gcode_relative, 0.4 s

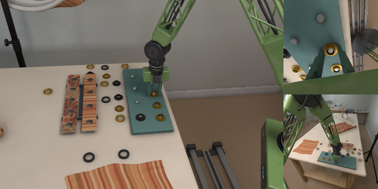R 681 -103 25, 0 0 -100, -89 -46 0, 38. Base. Camera 436 830 784, 24 -74 -62, -94 -34 4

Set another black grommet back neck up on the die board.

G91 G1 X-0.2 Y0.0 Z1.8 A0.0 B0.0 C0.0 S37.7
